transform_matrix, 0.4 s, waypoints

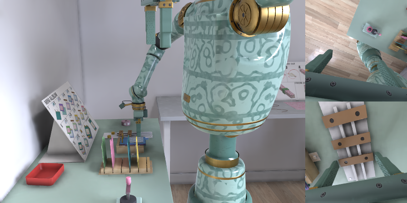R 231 -452 802, 0 0 -100, -21 -98 0, 88. L 333 318 1292, 0 0 -100, 0 -100 0, 110. Base. Camera 495 935 1321, -23 -94 -25, -97 24 -1
right matrix: 0.979 -0.205 0.004 0.231 -0.205 -0.979 0.004 -0.452 0.003 -0.005 -1.000 0.802; gripper: 0.088
left matrix: 1.000 0.002 -0.002 0.333 0.002 -1.000 0.000 0.318 -0.002 0.000 -1.000 1.292; gripper: 0.110
base: 0.000 0.000 0.000

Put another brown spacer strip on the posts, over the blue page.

right matrix: 0.979 -0.206 0.005 0.231 -0.206 -0.979 0.004 -0.453 0.004 -0.005 -1.000 0.802; gripper: 0.072
left matrix: 1.000 0.002 -0.002 0.332 0.002 -1.000 -0.001 0.318 -0.002 0.001 -1.000 1.292
